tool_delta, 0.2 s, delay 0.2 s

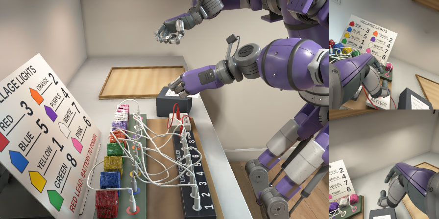R -2 228 1098, -38 70 -60, -85 0 53, 14, tips 17 26 106, 17 66 108, 7 43 74, -10 40 66. L 45 309 862, -39 59 70, 87 0 49, 13, tips 17 -27 107, 17 -67 108, 6 -43 74, -10 -40 66. Base. Camera 465, -1 40 92, 100 1 0

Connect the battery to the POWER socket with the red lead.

R500500500500500500498t501501500i500500500m500500500r500500500 L592485491498510501501t500500500i500500500m500500500r500500500 B500500500
